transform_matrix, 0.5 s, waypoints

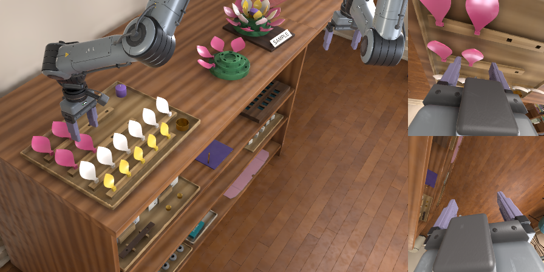R 273 -296 176, 0 0 -100, 0 -100 0, 94. L 2 583 80, -6 -7 -100, 78 -63 0, 67. Base. Camera -1085 437 1071, 71 -14 -69, -14 -99 6
right matrix: 1.000 0.000 0.000 0.273 0.000 -1.000 0.001 -0.296 0.000 -0.001 -1.000 0.176; gripper: 0.094
left matrix: 0.629 0.776 -0.056 0.002 0.772 -0.631 -0.072 0.583 -0.092 0.002 -0.996 0.080; gripper: 0.067
base: 0.000 0.000 0.000

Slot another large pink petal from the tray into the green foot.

right matrix: 1.000 0.000 0.000 0.273 0.000 -1.000 0.000 -0.296 0.000 0.000 -1.000 0.176
left matrix: 0.640 0.766 -0.058 -0.004 0.763 -0.643 -0.072 0.589 -0.093 0.002 -0.996 0.072
